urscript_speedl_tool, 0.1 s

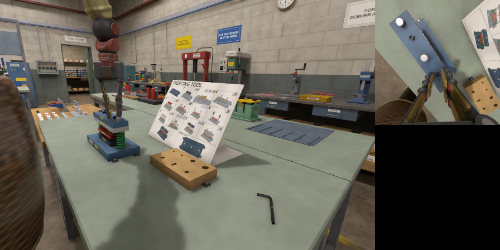R -268 145 680, 1 100 1, 99 -1 16, 21. Base. Camera 1178, 1 26 96, 100 -2 0

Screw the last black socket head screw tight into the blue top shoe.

speedl(in_tool([-0.004, 0.003, -0.005, 0.00, 0.01, -2.15]), a=5)
rq_move(214)
set_base([0.000, 0.000, 0.00])
